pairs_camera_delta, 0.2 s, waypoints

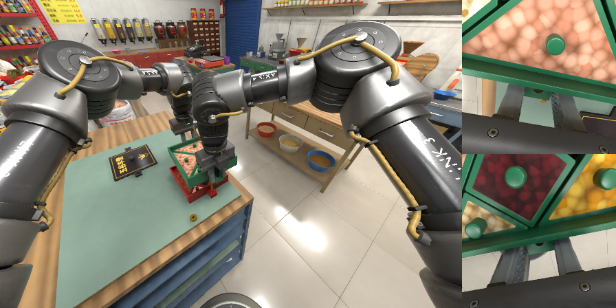R -45 76 523, 0 75 66, 82 -38 43, 30. L -176 -46 663, 0 75 66, -82 38 -43, 30. Base. Camera 571, 0 -75 -66

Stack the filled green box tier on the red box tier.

R: position x=-3 y=-2 z=+1 rotation rx=-0.2 ry=+0.0 rz=-0.1 grip=-29 | L: position x=-3 y=-2 z=+2 rotation rx=+0.0 ry=+0.4 rz=+0.0 grip=-30 | base forward=+27 left=+1 turn_left=+3.2
